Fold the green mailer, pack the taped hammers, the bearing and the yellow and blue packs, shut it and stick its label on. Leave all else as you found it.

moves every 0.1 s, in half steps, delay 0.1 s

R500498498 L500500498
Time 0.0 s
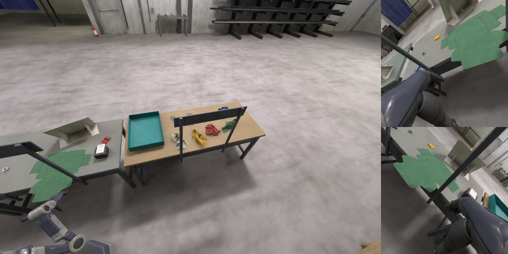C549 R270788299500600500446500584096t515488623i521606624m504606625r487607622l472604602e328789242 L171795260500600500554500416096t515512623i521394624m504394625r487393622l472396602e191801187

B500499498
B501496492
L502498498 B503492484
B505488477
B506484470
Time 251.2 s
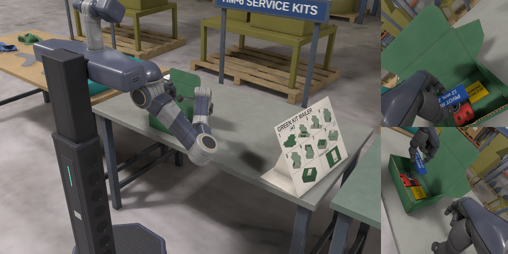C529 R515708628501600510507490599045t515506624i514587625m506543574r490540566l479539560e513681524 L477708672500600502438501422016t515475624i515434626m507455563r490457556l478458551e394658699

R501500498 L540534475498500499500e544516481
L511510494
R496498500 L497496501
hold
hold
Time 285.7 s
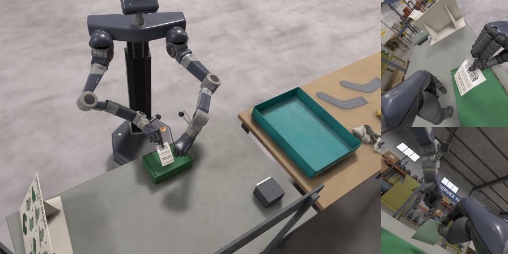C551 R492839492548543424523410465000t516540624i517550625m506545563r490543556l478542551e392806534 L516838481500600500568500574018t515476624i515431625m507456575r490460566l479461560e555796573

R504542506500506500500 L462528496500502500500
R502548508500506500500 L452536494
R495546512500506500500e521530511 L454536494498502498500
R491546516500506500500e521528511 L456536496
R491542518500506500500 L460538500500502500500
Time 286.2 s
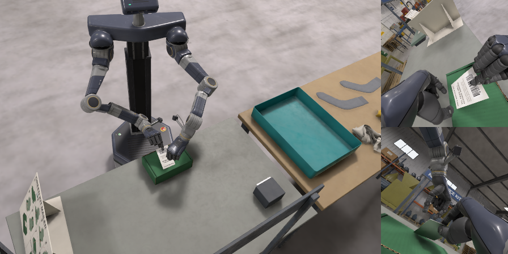C551 R493849494545543422522410463000t516540624i517550625m506545563r490543556l478542551e396813537 L507845479500600500569500573018t515476624i515431625m507456575r490460566l479461560e551800570

R493530514500504500500 L468542508500502500500
R496518508500504500500 L475546517
R498508504 L487542515498502500500
L493534512e498514504
L496528508
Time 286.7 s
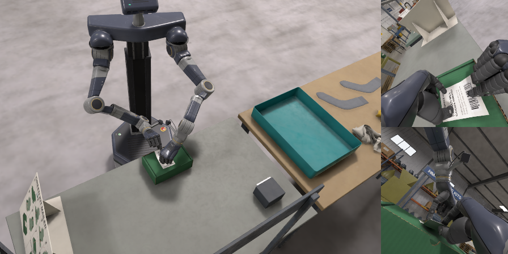C551 R491857496542543420520410463000t516540624i517550625m506545563r490543556l478542551e398818539 L500857481500600500570500571018t515476624i515431625m507456575r490460566l479461560e548807570

L498524506
L500522506
hold
L500522504i500499501
hold
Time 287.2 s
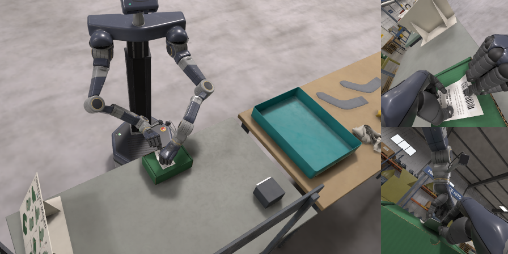C551 R491857496542543420521410462000t516539624i517550625m506545563r490543556l478542551e398818539 L499860482500600499570501571018t514476624i515431625m507456575r490460566l479461560e548807571

Rt503510497i500495498
Rt501503499i500498499 Li499498501
Rt500499500i500501500 Lt501499501
Rt500498500i500503501
Rt501498499i500505501
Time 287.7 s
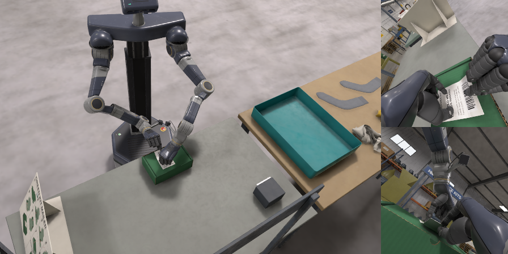C551 R491857496542543420521410462000t516537624i517549625m506545563r490543556l478542551e398818539 L499860482500600499570501571018t514477624i515432626m507456575r490460566l479461560e548807571

Rt500498499i499507502 Lt502499500i500496500
Rt500494499i498513501m500499505r500498504l501498502 Li499496500
Rt500494499m500499506r500499503l500499503
Rt500494500i499507499m500500506r500498507l501498505 Lt502498500
Rm500500502r500499504 Li499496501
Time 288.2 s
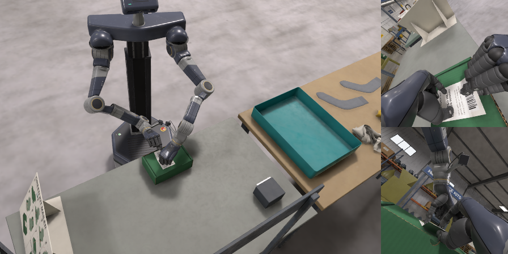C551 R491857496542542420520409463008t515529624i516559626m506544567r490542558l478541553e398818539 L499860482500600499570501571018t515477624i515431625m507456575r490460566l479461560e548808571

Rt500496500m500500502r500500504l500500502
R496500508t500496500m500500502r500500502l500500502 Li499495501
R496500510m500500502r500500502
R493500514m500500502r500500502l500500502
R493498516m500500502r500500502
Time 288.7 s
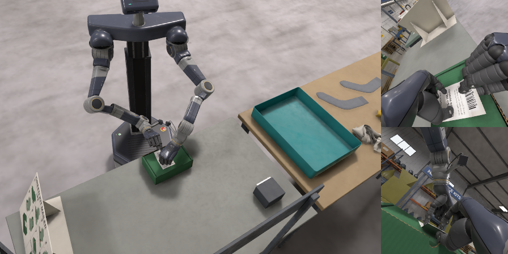C551 R491856496542542420520409463011t515526624i516562625m506544571r490541564l478540557e398818539 L499860482500600499570501571018t515477624i515431625m507456575r490460566l479461560e548808571

R491498518m500500502r500499501l500500501
R491500518500498500500t500499500 Lt502498500i499494501
R491500520t499501500m500500501
R491500520l501499501
R491498520t499502499 Lt502498500
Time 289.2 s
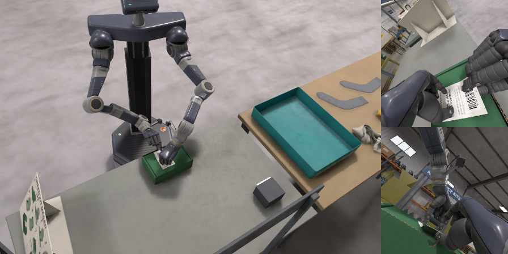C551 R490856498542542420520409463013t516525625i516562625m507544573r490540566l478540559e397818539 L499860482500600499570501571018t515477624i515431625m507456575r490460566l479461560e548808571

R491498520
R491498522t499503499 Li498493501
R491498514t500503500
R496500502t500504500
Rt500505500
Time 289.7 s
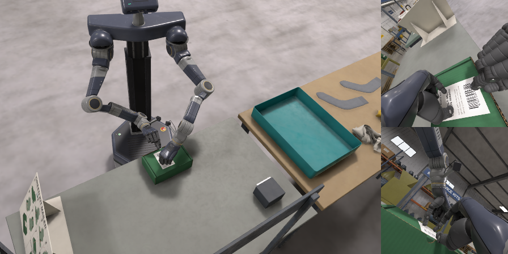C551 R488855502543542420520409463011t515527624i516562625m507544574r490540566l479539560e395819540 L499860482500600498570501571018t515476624i515430625m507456575r490460566l479461560e548808571

hold
Rt500502500
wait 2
R500502498
R500504496
hold
